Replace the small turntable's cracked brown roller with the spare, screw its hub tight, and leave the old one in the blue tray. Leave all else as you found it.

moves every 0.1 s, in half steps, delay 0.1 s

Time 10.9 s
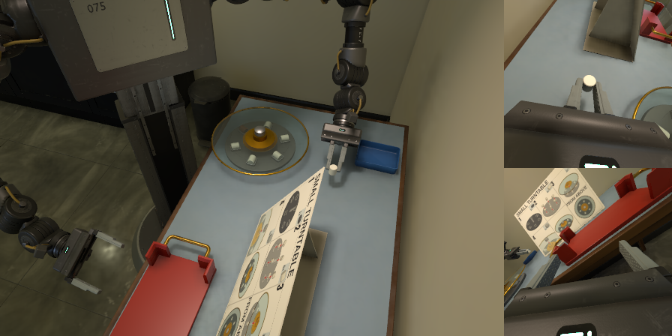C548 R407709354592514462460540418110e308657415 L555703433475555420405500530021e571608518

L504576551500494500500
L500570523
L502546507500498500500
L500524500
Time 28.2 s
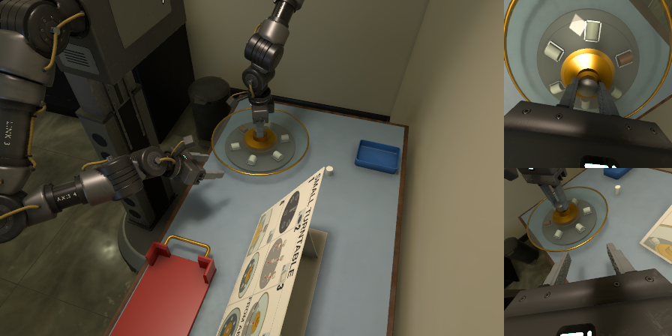C548 R469689422564560549561500421068e371648355 L501703470500600500477500597034e530595509

L500498500500380500500
L501500501500382500500
L500500503500382500500
L499500501500382500500
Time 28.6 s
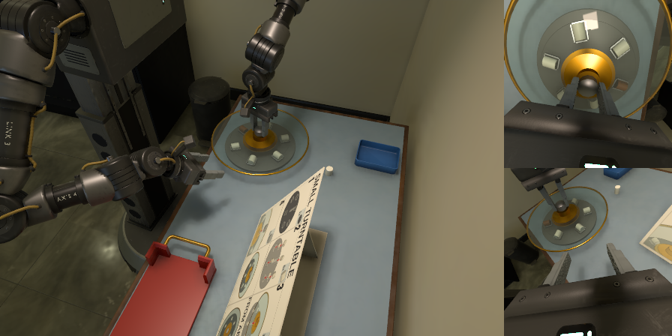C548 R469689422564560549561500421068e371648355 L501702470500600500414500551034e530600513

L499500501500380500500e502518513
L499500501500380500500
L499500501500380500500
L499498501500380500500
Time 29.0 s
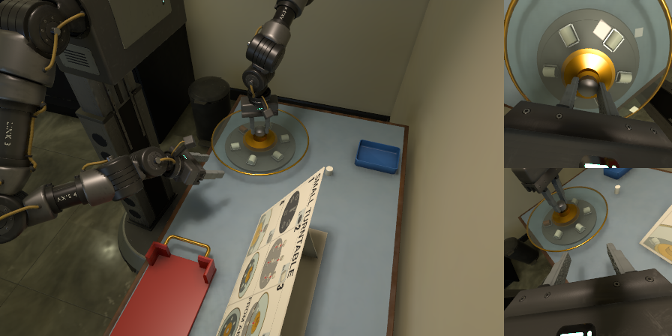C548 R469689422564560549561500421068e371648355 L501702470500600500404500473034e530604515

L499498501500380500500
L499498501500380500500
L499498501500382500500e500502503
L499500501500380500500e501492499
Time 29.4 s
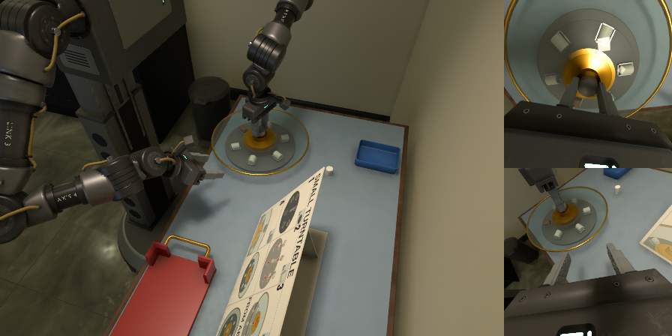C548 R469689422564560549561500421068e371648355 L501702470500600500453500412034e530608517

L499500501500380500500
L499500501500382500500e501498501
L499500501500380500500e501494499
L499500501500380500500
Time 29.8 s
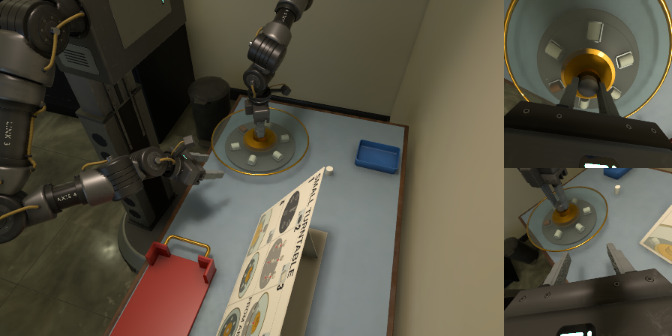C548 R469689422564560549561500421068e371648355 L501702471500600500521500402034e530608517

L497500500500382500500e500500500
L497498500500380500500e501496499
L497500500500382500500
L497498500500380500500e499508504
